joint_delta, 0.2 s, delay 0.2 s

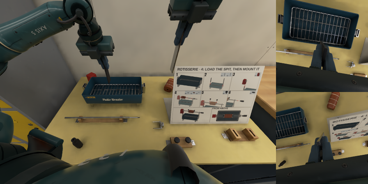R joints 114 11 -77 76 96 -101 -133, 496 6 391, 29 9 -95, 34 -94 1, 5. L joints 101 62 -76 117 -90 102 69, 433 280 283, 29 6 -95, 26 -96 2, 5. Torso joints 389. Base. Head 18 44. Camera 108 26 501, 68 22 -69, 31 -95 0

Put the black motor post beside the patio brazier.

R500501501501500500500495 L501499500500500501501495 B502549495 E500500
